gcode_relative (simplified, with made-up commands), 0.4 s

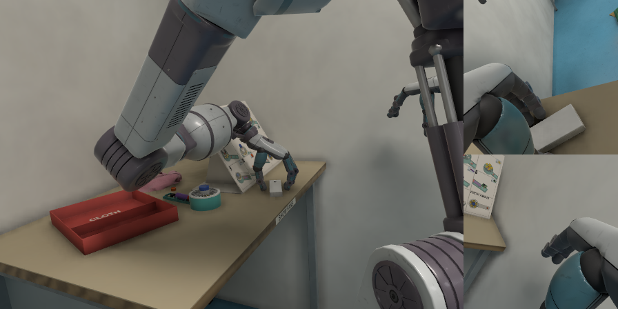R 512 -396 180, 34 5 -94, 93 15 34, 119, tips 21 -14 152, 30 130 154, 6 130 154. L 576 39 20, 1 -1 -100, 31 95 -1, 54, tips 22 -21 153, 30 -95 154, 6 -95 154. Base. Camera -432 378 358, 96 -20 -21, -22 -97 -8

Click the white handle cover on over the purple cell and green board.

T2 G91 G1 X0.0 Y-0.2 Z1.8 A0.0 B0.0 C0.0 S42.3
T2 M100 (thumb) 0.1 -7.1 0.0
T2 M100 (index) 0.0 6.6 0.0
T2 M100 (middle) 0.0 6.2 0.2
